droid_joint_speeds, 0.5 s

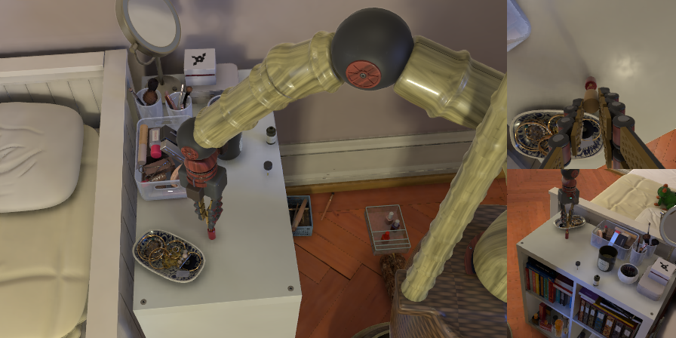R joints -76 33 31 78 0 38 -86, 182 618 113, 0 0 -100, -32 -95 0, 18. Torso joints 266. Camera -471 441 1192, 59 6 -80, 10 -99 -1

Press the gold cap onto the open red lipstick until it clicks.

[0.01, 0.04, 0.01, -0.02, 0.00, -0.03, -0.01, 0.94, 0.000]
